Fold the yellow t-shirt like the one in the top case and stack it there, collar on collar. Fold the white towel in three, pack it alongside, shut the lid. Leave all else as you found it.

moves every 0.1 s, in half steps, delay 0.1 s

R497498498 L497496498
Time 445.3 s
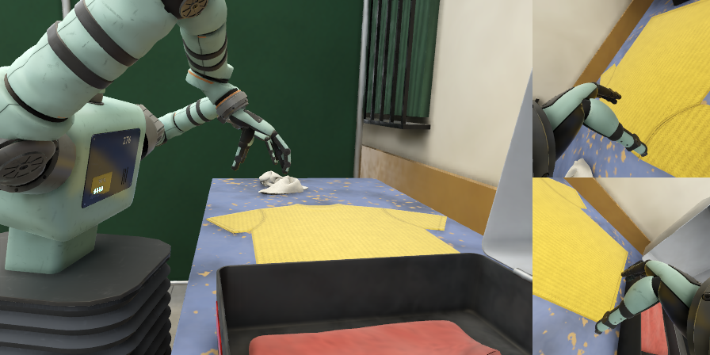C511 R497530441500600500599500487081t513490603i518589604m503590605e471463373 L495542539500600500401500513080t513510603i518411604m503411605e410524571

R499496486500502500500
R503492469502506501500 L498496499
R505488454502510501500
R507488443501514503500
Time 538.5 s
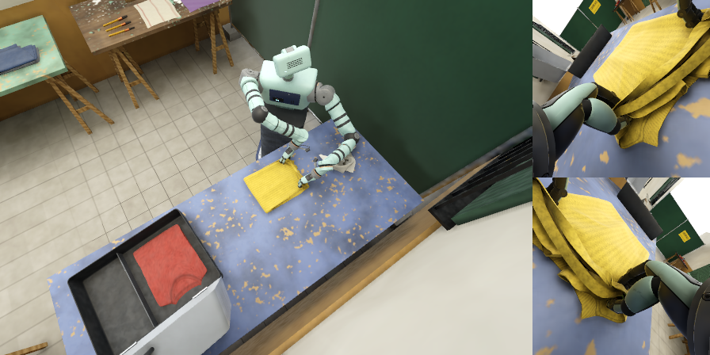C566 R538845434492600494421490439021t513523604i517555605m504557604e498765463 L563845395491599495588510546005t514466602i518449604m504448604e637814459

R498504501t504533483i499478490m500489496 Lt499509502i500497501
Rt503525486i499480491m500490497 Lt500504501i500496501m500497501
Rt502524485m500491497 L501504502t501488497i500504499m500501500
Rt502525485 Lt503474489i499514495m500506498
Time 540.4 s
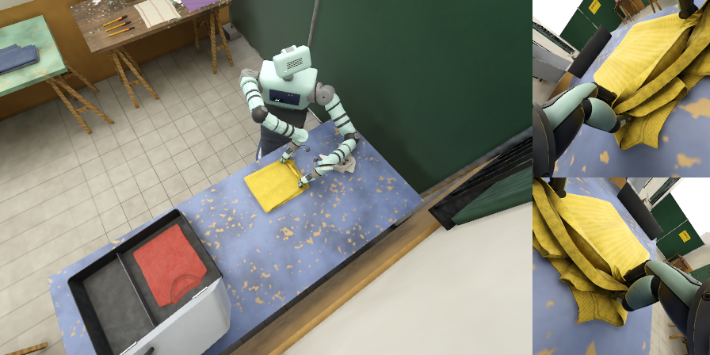C566 R538845434492600494421490439001t514536601i518550604m505550604e498765463 L563845395491599495588510546001t514464602i518451604m503450604e637814459

hold
hold
Lt504470481
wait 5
R498502504501498502500t503526485i499478490m499489496 L501504502t504473484i498521490m501510496
R498500504501496502500t503524486i499479490m499490496 L503500501500502500500t503476487i498518492m501509497
R499496503498496501500t502517492i499484494m500493498 L503498501t502483492i499514495m501506498
R500494504498496501500t500502499i500495498m501499500 L502496503500502500500t499498499i498504499m500501500
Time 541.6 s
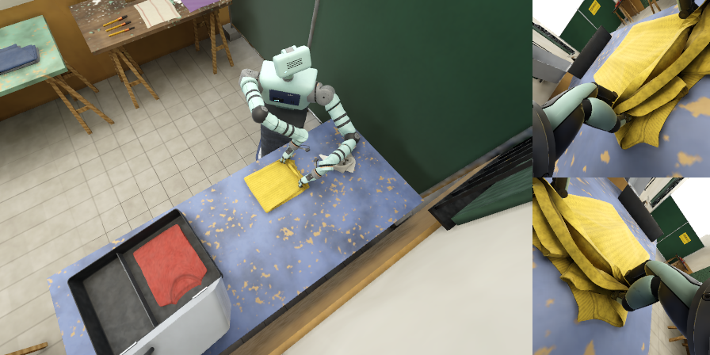C566 R538844434492599493423489437001t514536602i517550605m503550604e499764463 L563845395491599495588511545001t515464603i522451605m504450604e637813459

R499494505501494502500t499488502i501506500m501507501 L502494503498502501500t498512502i497494501m500494501
R500492504499494503500t499490503i501503501m500503501 L502492503498502501500t498509502i498497501m500498501
R500494504498496501500t499484502i501509501m500509501 L502494503499504503500t498514501i498492500m500492501
R500496504498494501500t500494501i500504500m500504500 L502496503499504503500t499505501i498496500m500497501
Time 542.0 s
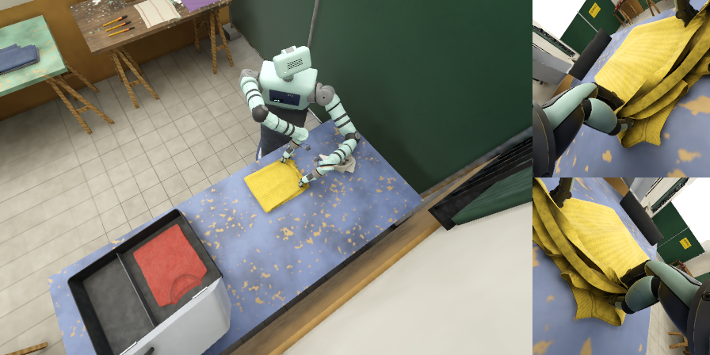C566 R539843435490599492426488434017t513525604i518554605m504555605e499763464 L564844395489599495589512543016t513475605i518446606m504446605e638813459

R499496503497494502500t500492500i500507500m500507500 L502496503499504503500t500507500i499493500m500493500
R502496503497494502500t500499500i500501500m500501500 L502496503499504503500t500501500i500498500m500497500
R502496503498494504500t500494500i500506500m500506500 L502496503498504504500t500506500i501494500m500493500
R502496503498494504500t500498500i500502500m500502500e497506499 L502496503498504504500t500501500i501499500m500499500
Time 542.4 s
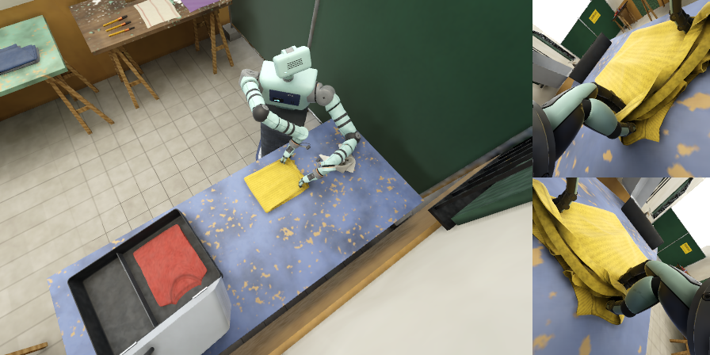C566 R539843435489599490429485431029t513519605i518560605m504560605e500762464 L565843395486599494590515540027t512480605i517440605m504440605e639814460

R500496504497494502500t500493500i500507500m500507500 L502496503499506503500t500506500i500494500m500495500
R500498504498494501500t500498500i500502500m500502500 L499496503499506503500t500502500i500499500m500499500
R502498503498494501500t500493500i500507500m500506500 L499496503498504504500t500507500i500494500m500494500
R502498503497494502500t500491500i500508500m500508500e499508498 L502498503498504504500t500510500i500490500m500490500
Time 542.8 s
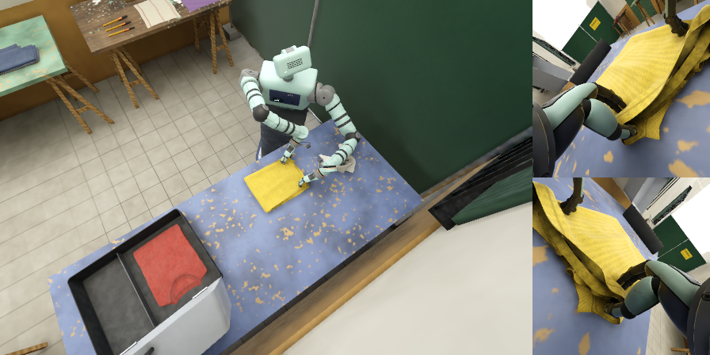C566 R540843435488598487433482428039t513513605i518565605m504565605e500762464 L565843395483598493591518537036t512485605i518436605m504436606e639814461

R500500504t500492500 L502500503i500491500
R499504503 L499504503
R498504501 L499504503
R498504504 L499504503
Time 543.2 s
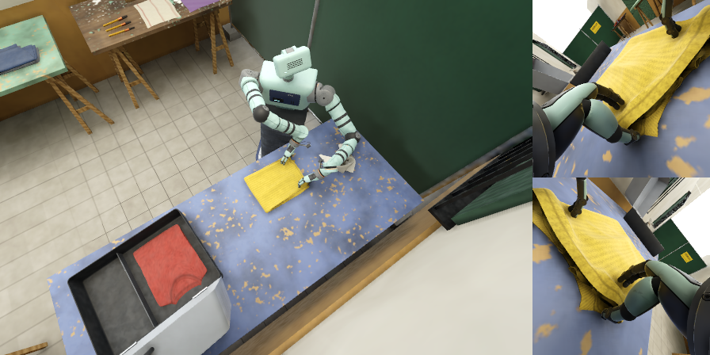C566 R540844435487598486434481427054t512506605i518572605m503572605e500764464 L565844395482598493592519536053t512493605i518427605m504427605e639815462

R498502504
Lt501501500
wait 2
Lt501502500
R498500501 L498502501
R498502501 L498504501
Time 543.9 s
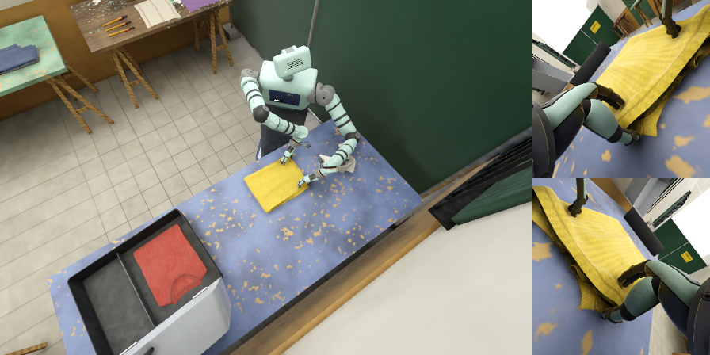C566 R540844435488598486434481427054t513506605i518572605m504573605e500764464 L565844395483598493592519536053t512493605i518427605m504427605e639815461

hold
R498504501 Lt501502500
hold
L498506501500500500500t502502500
hold
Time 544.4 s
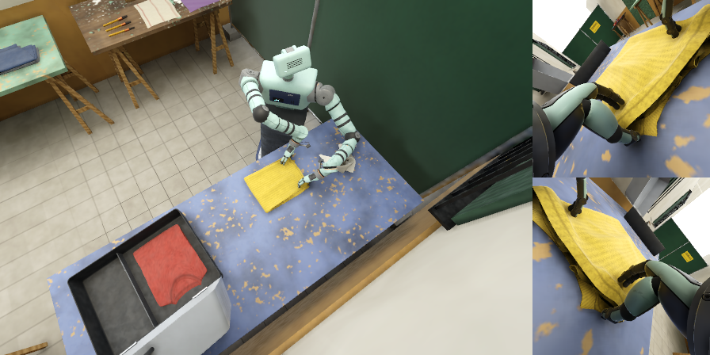C566 R540844435488598486434482427054t513506604i518572605m504573605e500764464 L565844395483598493592518536054t512494604i518427605m504427605e639815461

Rt500499500 Lt502502500
hold
L499504503t502503500
hold
R498504501
Rt500499500 L499506503
hold
hold
Rt500498500
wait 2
R498504501502498499500 L498506501501500497500
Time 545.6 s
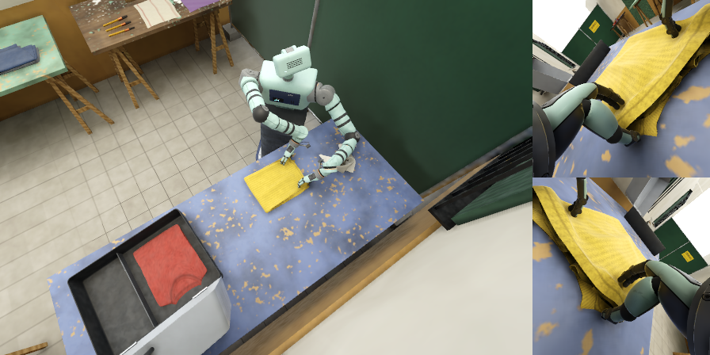C566 R540844435488598487434482427054t513506604i518572605m504573605e500764464 L565844395483598493592518536054t512494604i518427605m504427605e639815461

R497506499505498497500t500501500 L498508501501500495500t502500500i500502500m500502500
R497506499503500498500i500499500m500498500 L498508501502500496500t501492500i500505500m500503500
Rt500503500i500497500m500497500 Lt501481498i500511499m500506499
R498506501500500500500t501509500i500495500 L499508503500500500500t502468494i500519497m500511498
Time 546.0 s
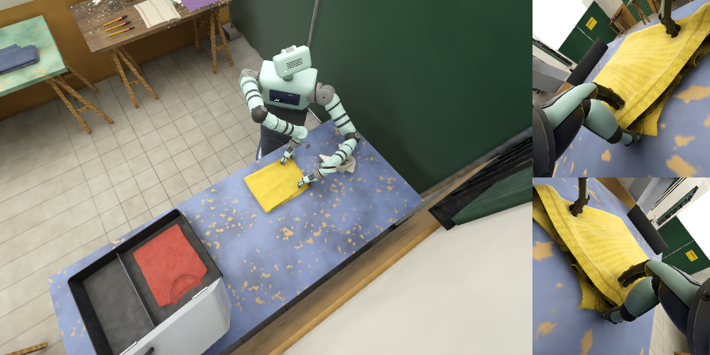C566 R540845435490599489434486426053t512506604i518572605m504572605e498765463 L565845395487599495592514536050t513493604i518430605m504429605e638814460

Rt502525497i499485499m500492499 L497506502t503465490i499522495m500513497
Rt504538490i499476495m500487497 Lt502481494i499516496m500512498
Rt503536488i499476494m500486497 Lt500495499i500509499m500507500
Rt501518493i500483495m500489498 Lt499504502i500503500m500502501
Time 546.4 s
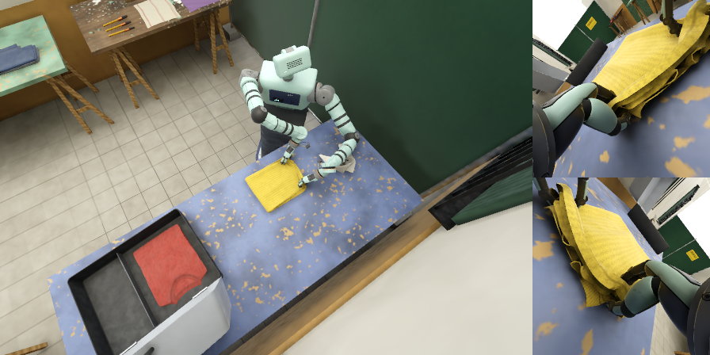C566 R540845435491599489434486426013t515534600i517556604m504562603e498765463 L565845395486599495592515536008t515464599i517444603m504441603e638815460

R500502504499500503500t500505499i500490498m500493500 L504502502500498500500t498512504i500498501m500499501
R500502504498500504500t499498502i500495500m500498501 L503504501499498503500t498518504i500493501m500496501
Rt498489504i500501501m500501502 L501504502499500503500t498514503i501495501m500498501
R499502503497500502500t498483504i500506501m500504501 L501504502499500503500t499510501i501495501
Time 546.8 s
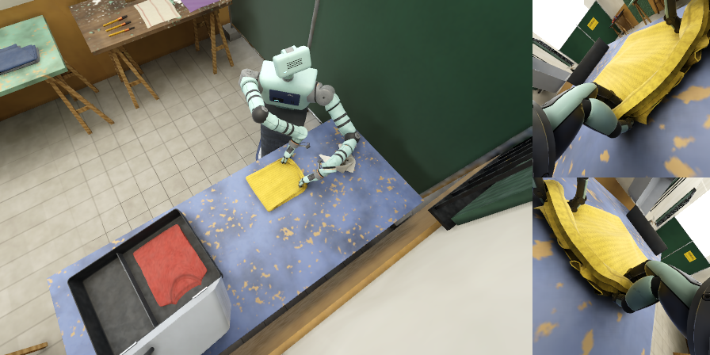C566 R540845435488599488434483426009t515535601i518555604m504557604e499765464 L565845395484599494592517536024t513478604i517442604m504439604e639815461

R498502501497500502500t498486503i500504501m500501501 L500504500499500503500t499503501i500500501m500501501
R498502501498500504500t499491502m500500501 L501504502498500504500t500496500i500502500
R498502501496500505500t500496501e504514500 L499504503498500504500t501483496i500510498m500505499
Ri500502501e495522496 L498506501499500503500t502471489i499518494m500509497
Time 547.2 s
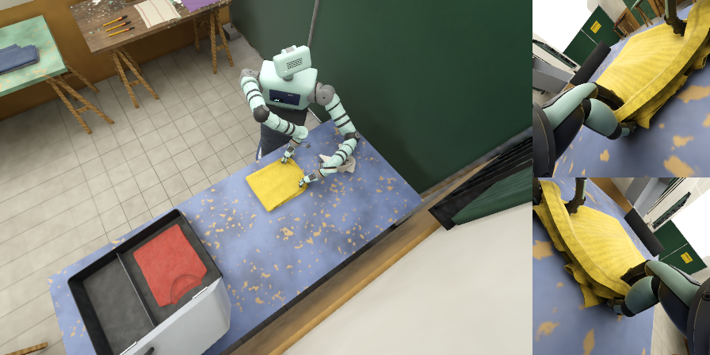C566 R540845435486598485435479427023t513522604i518558605m504559605e501765464 L565845396481598493591520536024t513478604i518441605m504439605e639816462

Rt500496501m500500501e487526494 Lm500509497
Rt500498500i500499500 L501502502500500500500t502481491i499516494m500509497
R499504503497500502500t501511498i500492498m500496499 L501502502499500503500t502484493i500515495m500508498
R499504503496500505500t502526491i500482494m500491497 L501504502499500505500t503478488i500520492m500510497
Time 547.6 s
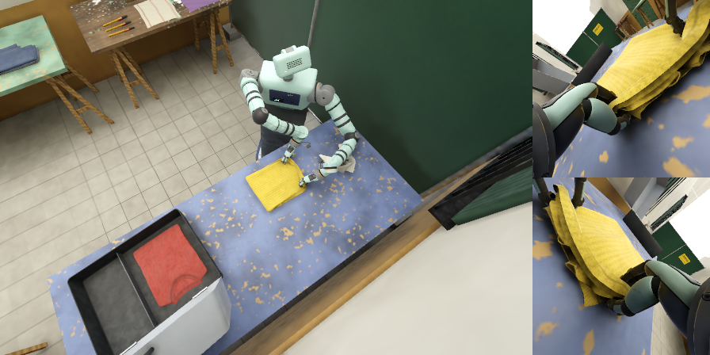C566 R540845435485598484435478427024t513522604i518558605m504558605e500768463 L565845396479598492591522535006t514464601i516446604m504444603e639817463

R498504501494500506500t504536482i499476489m500487494 L503502501497500507500t503476487i500521492m500511497
Rt504528484i499479491m500487495e507512500 L501502502498500504500t503475485i500522491
R499502503497500502500t503524486 L501504502499500503500t504475485i502523490m501511496
Lt504474484i500524489m501512495
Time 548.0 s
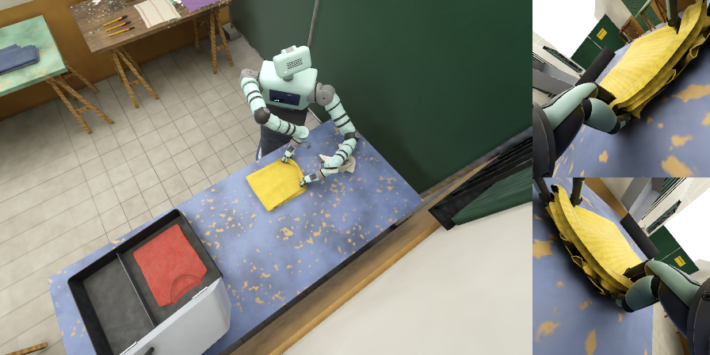C566 R540845435482596480436474428004t515536601i518551604m503553603e501768464 L565845396475596491590527535004t515463601i519447604m503446604e639819464

Rt503525486i499479491m501488496
Rt504525485i500478490
Rt504526484m501487495 Lt502473483
R499502503t503527484i498477489
Rm500487495 Li498524489
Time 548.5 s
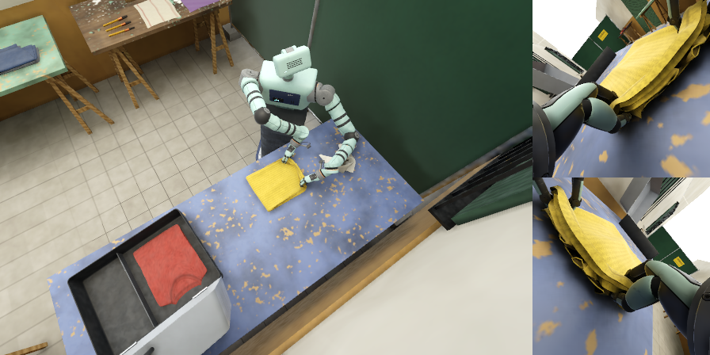C566 R540845435482596479436473428003t515536601i519551604m503553605e502768464 L565845395474596490590527535003t515463601i518447605m504446604e639819464

Lm500512495
Rm501486494
Rt503528483i497477489 Lt503473483
hold
Li499525489
Ri497476488
Lm501512495
Lm501513495
Lt503472482i498525488
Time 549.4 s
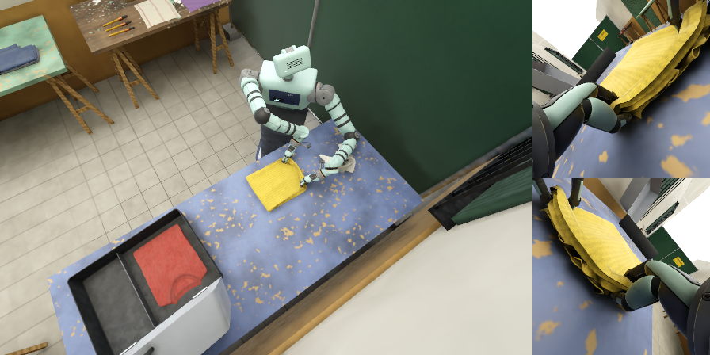C566 R540845435482596479436473428003t515536602i519551605m504553605e502768464 L565845396474596490590528535003t515463602i518448605m503448605e639819464

hold
Lt503471482
hold
Li498525488
hold
R498500501 L498502501m501513494
R496486500 L497488499
R493470497 L493472497
R491460496502500499500m500486494 L491460496501500497500t503470481i498526487
R487452498 L487452498
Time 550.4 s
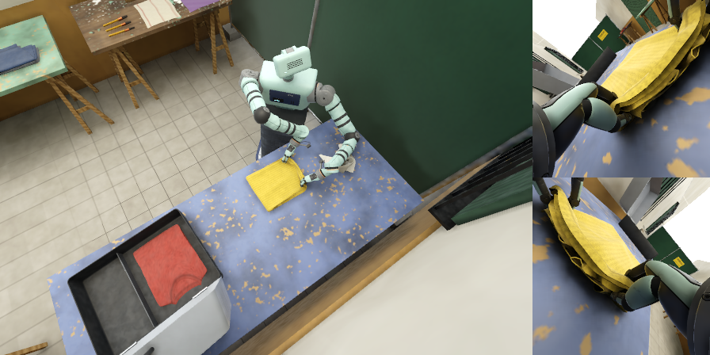C566 R539841434482596480436473428003t515536602i518551605m505551605e500764464 L564842395475596491590527535002t515464602i518448605m503449604e640816462

R486446496e482452506 L485446498
R483444494501500497500i498476488 L484442493501500497500
R480442491t503529482 L480440491
R477438488502502499500 L477438488
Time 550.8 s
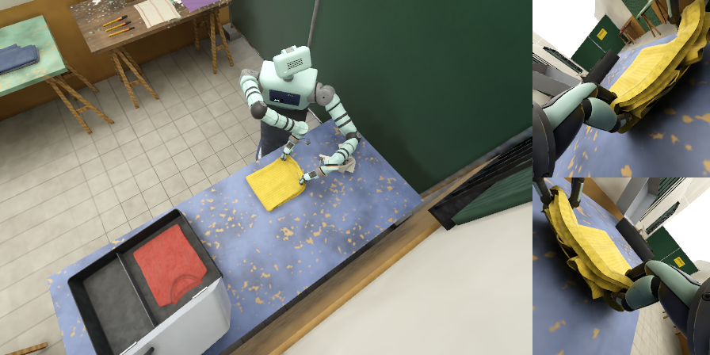C566 R536830433484597481436475428003t515535602i518550605m505551605e495753465 L561830393477597491590525535002t515464602i518448605m503449604e638809457

R474436488502502499500 L476436486502500499500
R473434486502500499500i498475488e474450515 L474434488
R473432486502500499500 L471432487501498497500
R471430487m499486494 L471430487
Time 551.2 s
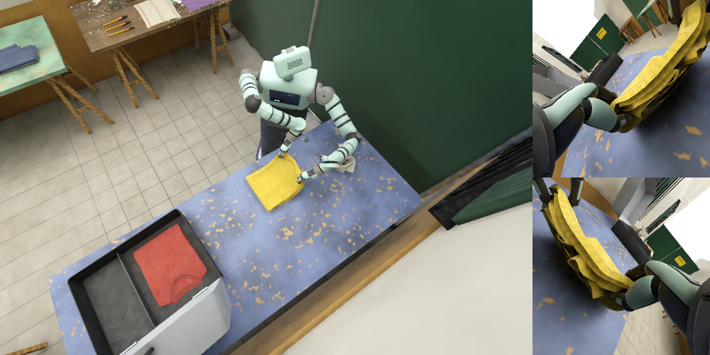C566 R531816429485597482435476428003t515535602i518550605m505551605e488742468 L556816389478597493591523535002t515464602i518448605m503449604e633801449

R469430486501500497500 L469428486501500497500
R467430484t503531481i498475487m499486493 L467430484
R467430484502500499500m500486493 L467430484
R470432485502500499500i498475487 L470430485499500498500
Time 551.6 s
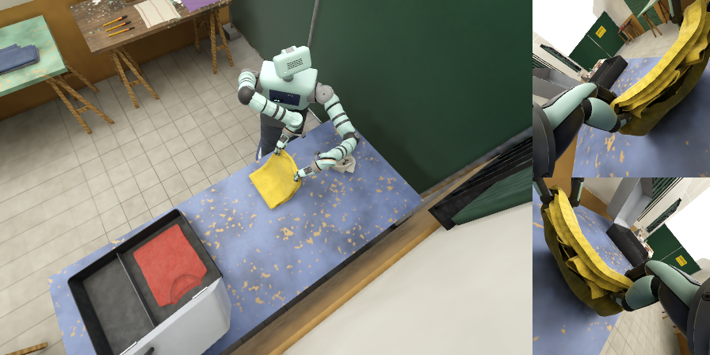C566 R524801425486598483435478427003t515535602i518550605m503550605e479733473 L549801385480598494591521536002t515464602i518448605m503449604e625791442

R473434486501500497500 L473432486501500497500
R474434488m500486493 L474434488
R475434489502502499500 L476434491
R479436492 L479438492501500497500
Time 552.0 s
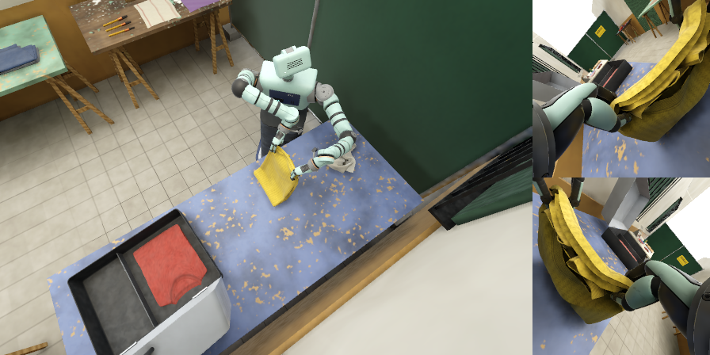C566 R518786422488598484434480427003t515535602i518550605m504550606e474726478 L544787382481598495591520536002t515464603i518449605m503449604e616781438

R482442492501500497500e482488513 L482440492
R484446496e483492510 L483444494
R486448496 L486448496499498498500
R489452497500500500500 L490452499
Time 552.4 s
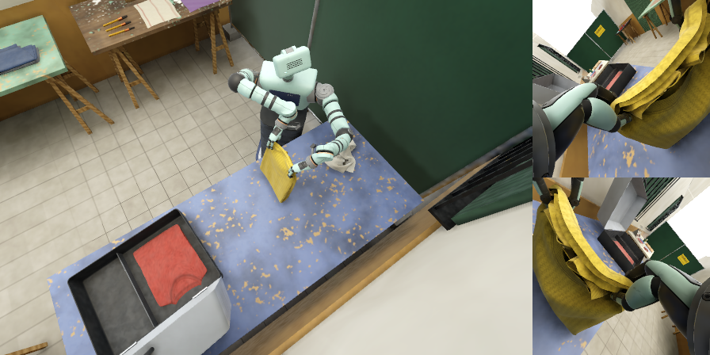C566 R515774420489598485434482427003t515535602i518550605m504550605e471723481 L540775380482598496592518536002t515464603i518449605m503449604e609772436

R493458500 L491456501499500498500
R494464501 L494464501
L497480502
R498494501
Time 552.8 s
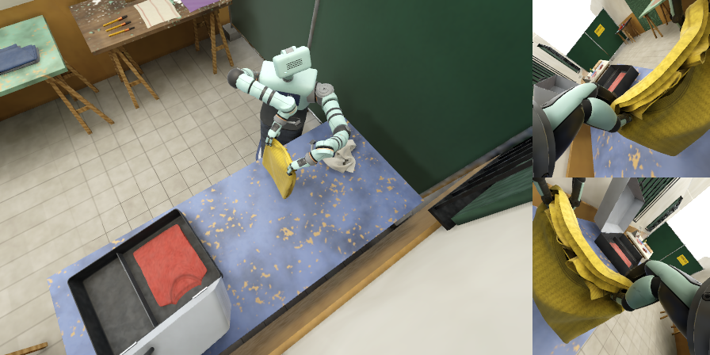C566 R513766419489598485434482427003t515535602i518550605m504550605e470720484 L538767379483598496592517536002t515464603i518449605m503449604e605766436

hold
hold
L500496504500500500500
hold
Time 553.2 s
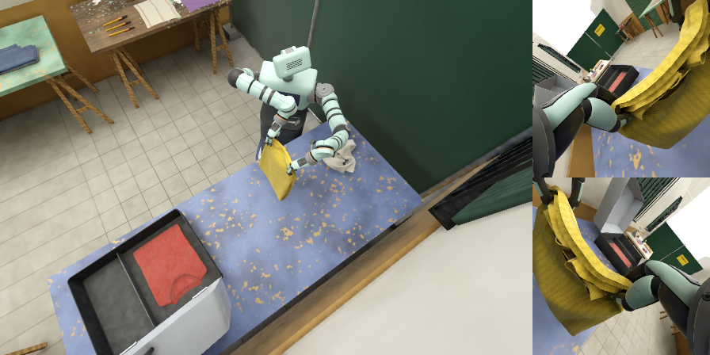C566 R513766419489598485434482427003t515535602i518550605m504550605e471720484 L538767379483598496592517536002t515464603i518449605m503449604e605766436

R499496505501500497500
R499496505
R499496505500500500500
hold
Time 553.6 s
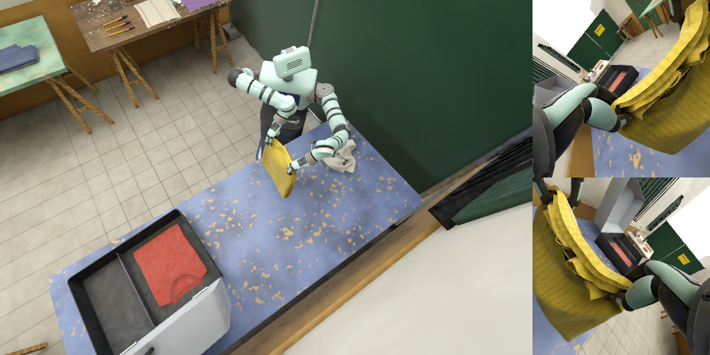C566 R513766419490598486434483427003t515535602i518550605m504550605e470720484 L539767379483598496592517536002t515464603i518449605m503449604e605766436

hold
hold
hold
hold
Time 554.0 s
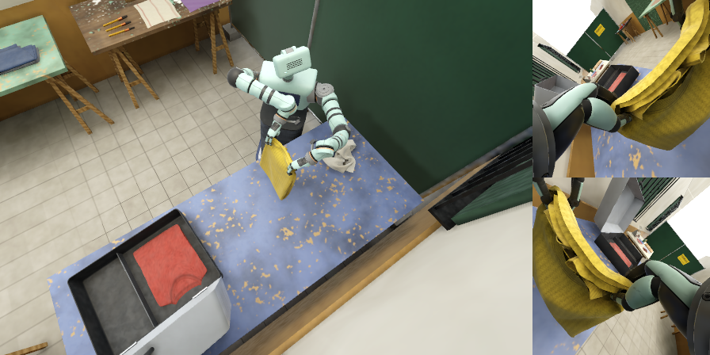C566 R514766419490598486434483427003t515535602i518550605m504550605e470720484 L539767379483598496592517536002t515464603i518449605m503449604e605766436

hold
hold
hold
hold
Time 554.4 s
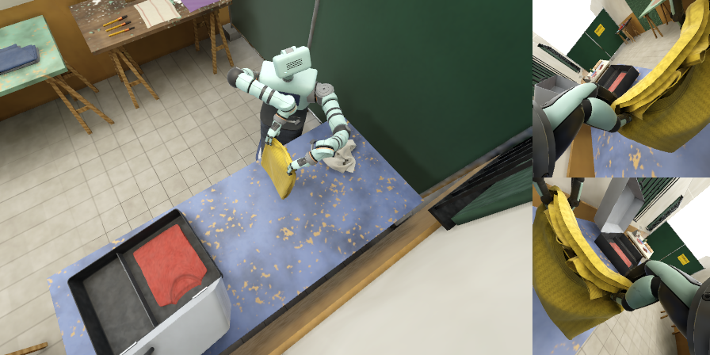C566 R514766419490598486434483427003t515535602i518550605m504550605e470720484 L539767379483598496592517536002t515464603i518449605m503449604e605766436

hold
R493486504500496500500 L501486509500496500500
R488474507500490500500 L502474515502492499500
R487466513502488499500 L503466524501488497500
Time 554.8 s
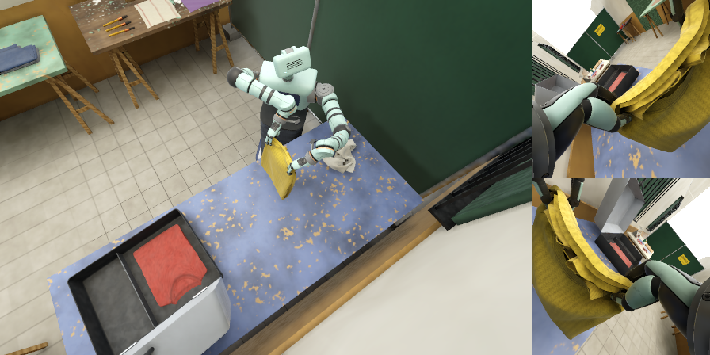C566 R513765419490598486435483426003t515535602i518550605m504550605e468719485 L539765380483599496591517538002t515464603i518449605m503449604e606765436

R486464515501488497500 L503462528499486498500
R483462519501486497500 L503460533500486500500
R483462522502484499500 L504462537502484499500
R482460525502482499500 L504462542503484498500
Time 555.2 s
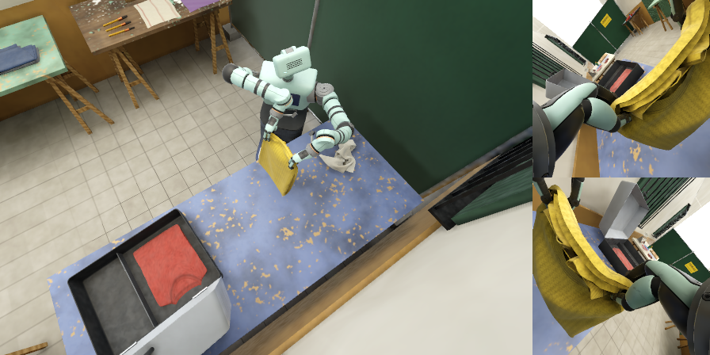C566 R510757422493599485443484419003t515535602i518550605m504550605e462717490 L540758386485599494586516548002t515464603i518449605m503449604e611761438

R481460527502482499500 L504460549502482499500
R480462533502482499500 L505462555502480499500
R480464537502480499500 L505462560502482499500m501512494
R481468539502480499500 L504466565503480498500
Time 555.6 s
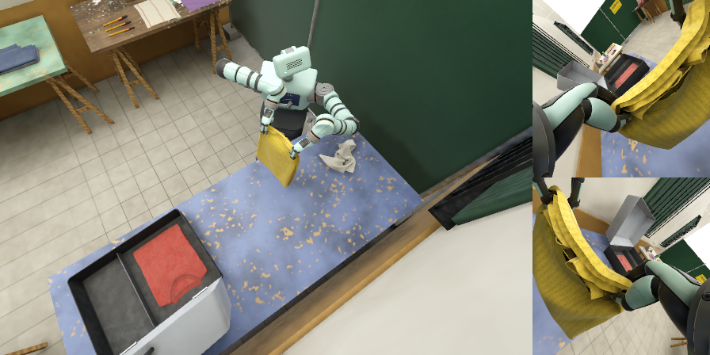C566 R506749428496599486455486412002t516535603i518550605m504549605e453716496 L541750396487599494579514560002t514464603i518449605m503449604e616754441

R482470541503480498500 L503470568503480498500
R482472543503480498500 L502472571503480498500t504469480
R482476543503478498500t502532480 L503476572503480498500
R483480542503478501500 L503478572503480498500
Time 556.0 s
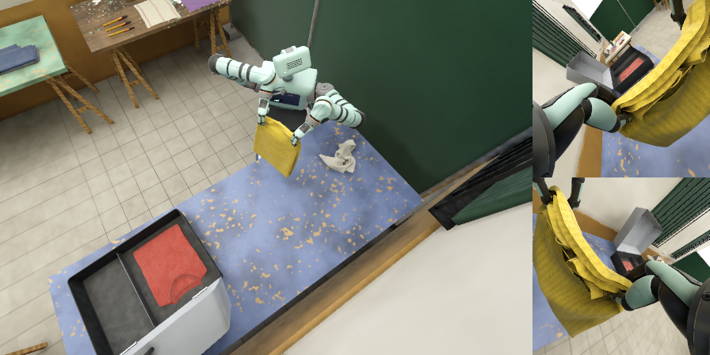C566 R502743437500599487470487405002t516535603i518550605m504549605e444716503 L542744411489599493568512572002t514464603i518449605m503449604e621746446

R485482541503480501500i498474486 L502480571502480499500
R487484540503482498500 L501484569502480499500
R488486539503482498500 L500486567504482500500
R489488537504482500500t502532480m501487493 L501488564504484500500
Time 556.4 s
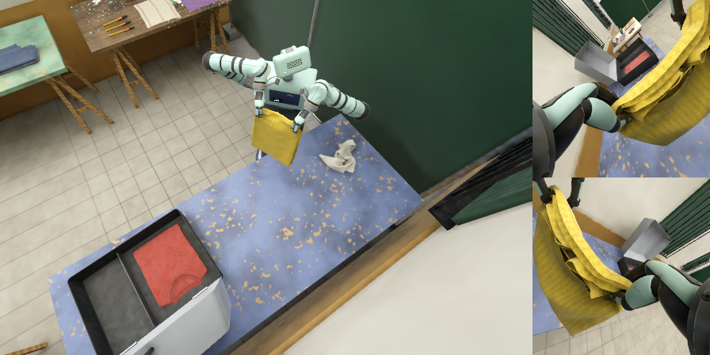C566 R499740446502599489485489402002t517535603i518550605m504549605e437718509 L542741426491599493556511582002t514464603i518449605m503449605e623737452

R490490534503484501500 L501490560503484498500
R492492533502486499500m500487493 L500490556502486499500
R492492530502486499500 L500492551502488499500
R494494525503488501500 L500492544502488499500
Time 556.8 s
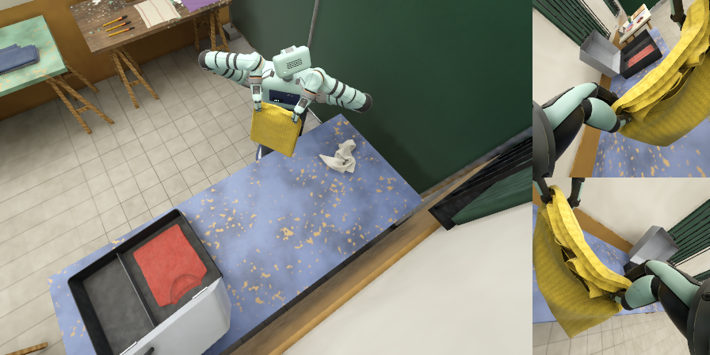C566 R497739453504599490497490401002t518535603i518550605m505548605e432721513 L542740439492599494546510588002t513464603i518449605m503449605e623730457

R496494521503490501500 L501492537502490499500
R498496513 L501496521m501513494
hold
L501496502
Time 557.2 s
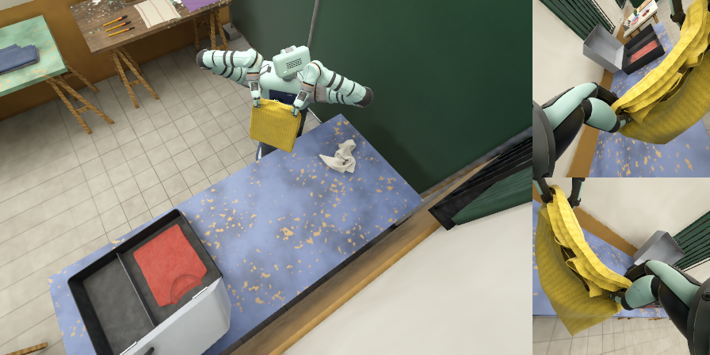C566 R496739456504600492503492400002t518535603i518550605m504548605e430722514 L542739445493600494541508591002t513464603i518449605m503449605e623727460

R501496502
hold
hold
R502496503 L501498506
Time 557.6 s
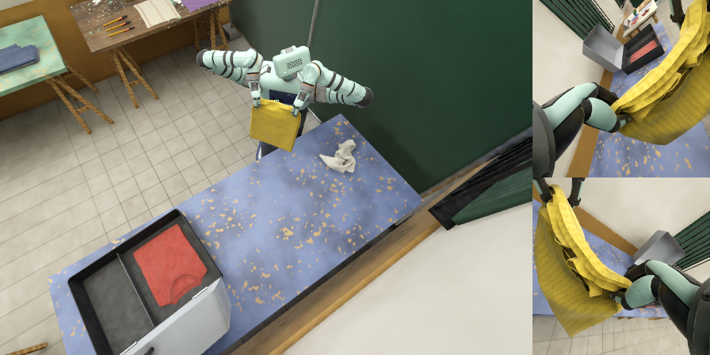C566 R496738456504600492503492400002t518535603i518550605m504548605e430721514 L542739445493600494541508591002t513464603i518449605m504449605e623727460

hold
L502496503
hold
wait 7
B501498501
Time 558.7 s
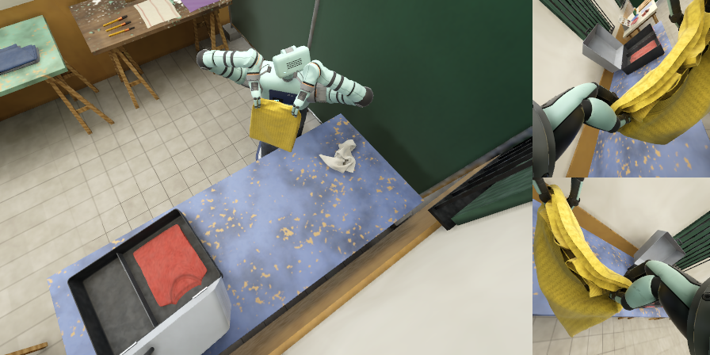C566 R496738456504600492503492400002t518535603i518550605m504548605e430721514 L542739445493600494542508591002t513464603i518449605m504449605e623727460

B502494503
L498496501500498500500 B504490504
B506486506
B507482508
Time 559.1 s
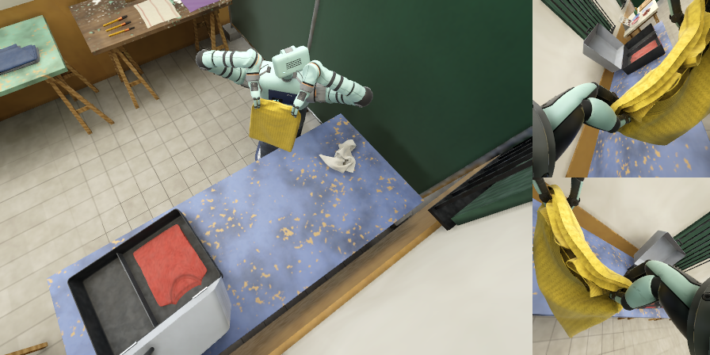C566 R494738455504600492504492400002t518535603i518550605m504548605e426721512 L540739445493600494540508591002t513464603i518449605m504449605e620727460

L495498503 B508479509
B510476510
B512472512
B513469514
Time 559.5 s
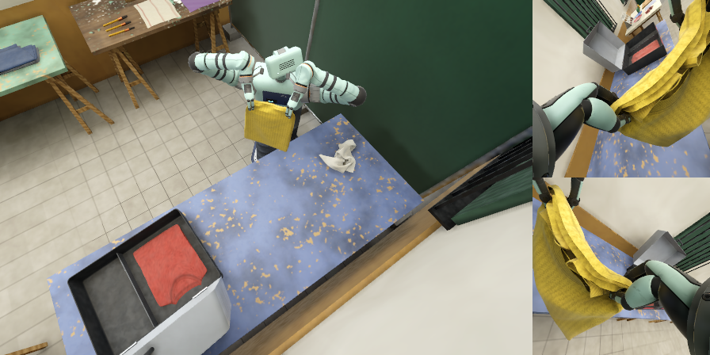C566 R486738452504600492507492401002t518535603i518550605m504548605e416721506 L532739443493600494537508592002t513464603i518449605m504449605e611726461

B514466516
B516462517
B518458518
B519456519
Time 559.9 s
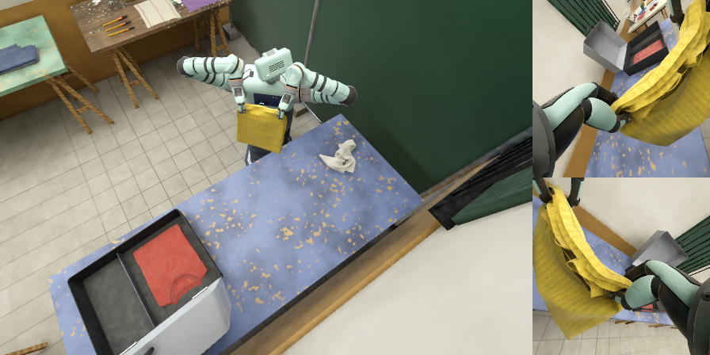C566 R474738446505600492512492401002t518535603i518550605m504548605e401721497 L521739439493600494532508594002t513464603i518449605m504449605e598727461

B519453521
B520451522
B522448523
B523446524
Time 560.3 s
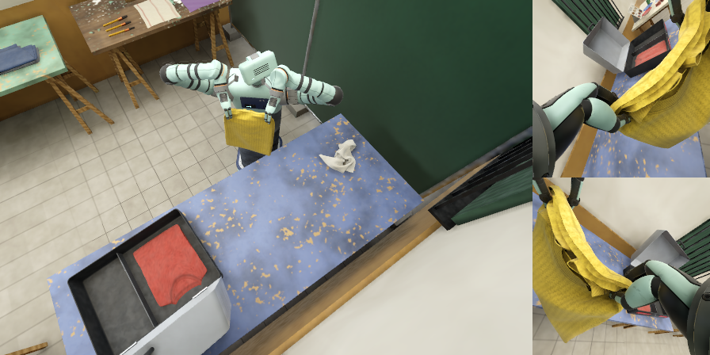C566 R458738438505600493518492402001t519535603i518550605m504548605e381721483 L505739434494600493526508596002t513464603i518449605m504448605e580726461

B524444525
B525441525
B526440526
B527438527
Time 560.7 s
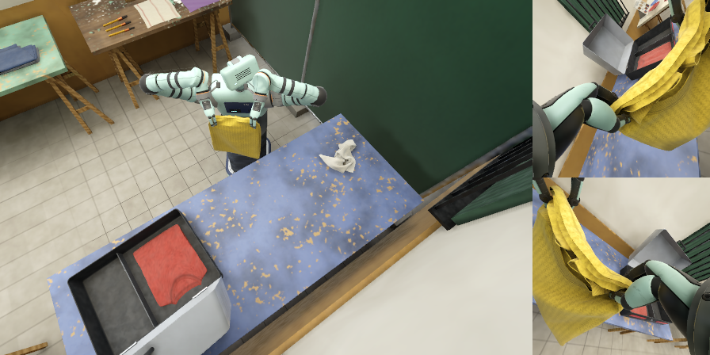C566 R440738426506600493526492404001t519535603i518550605m504547605e359721465 L487739426494600493519508598002t512464603i518450605m504448605e559727458

B527436528
B528435529
B529435529
B529434530
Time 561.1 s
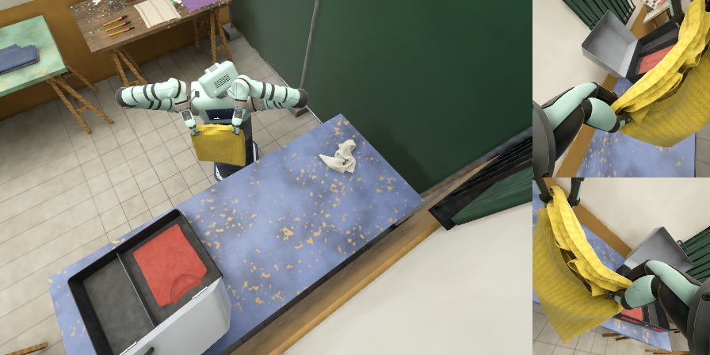C566 R420738412506600493534492406001t519535603i518550605m504547605e336721442 L467739416495600492510508599002t512464603i518450605m504448605e536727454

B529433530
B529432530
B529432530
B529432530
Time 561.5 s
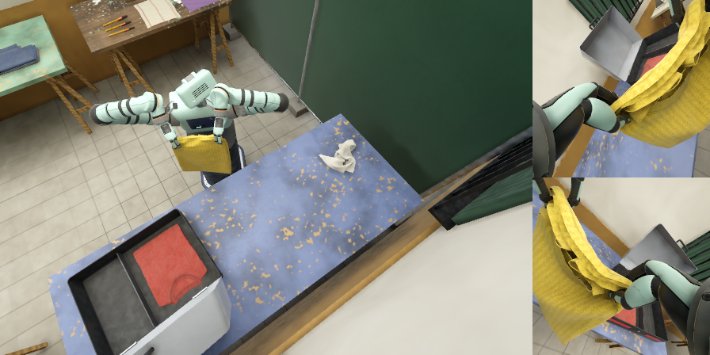C566 R401738394507600494543492410001t519535603i518550605m504547605e315721417 L448739402496600492501508600002t512464603i518450605m504448605e513727447

B529432530
B530432530
B529433530
B528434529
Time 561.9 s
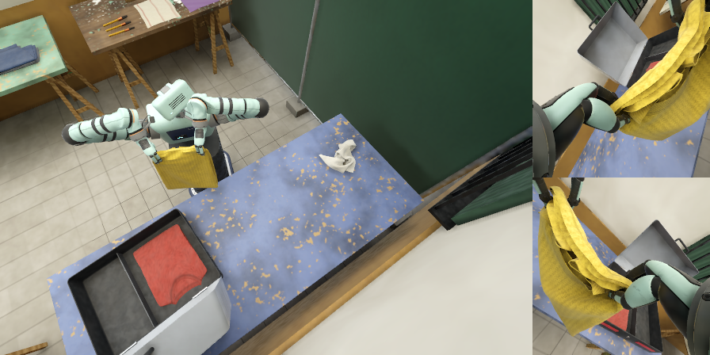C566 R384738375508600495551492414001t520535603i518550605m504547605e296721390 L429739387497600492491508599002t511464602i518450605m504448605e490727439

B528435529
B528436529
B527438528
B526439527
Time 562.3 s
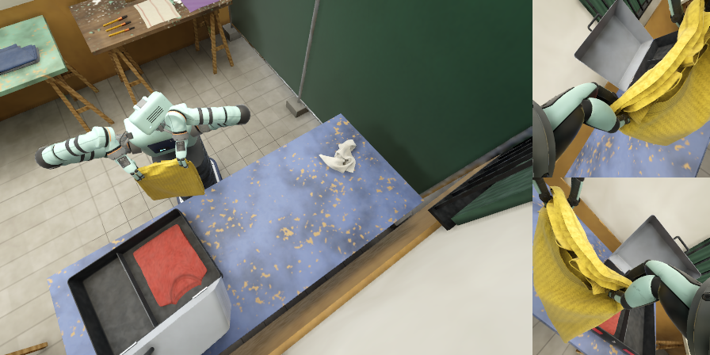C566 R369738355508600496558492419000t520535603i518550605m504546604e280721363 L413739372497600491482508598002t511464602i518450605m504448605e470726428

B526440526
B525442525
B524444525
B523447524
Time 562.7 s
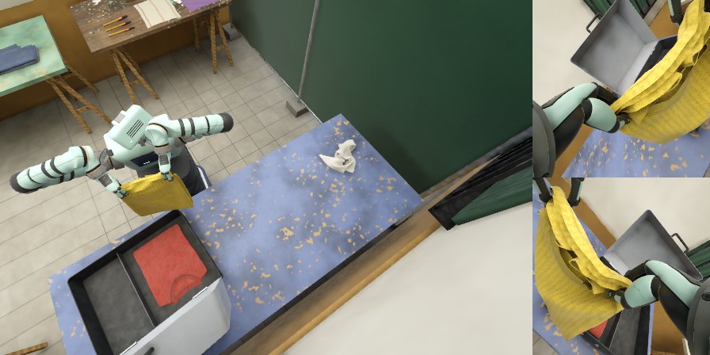C566 R357738336508600496565492424000t520535603i518550605m504546604e268721337 L400739356498600491475508596002t511464602i518450605m504448605e452726417

B521449522
B520451521
B519455520
B518458519
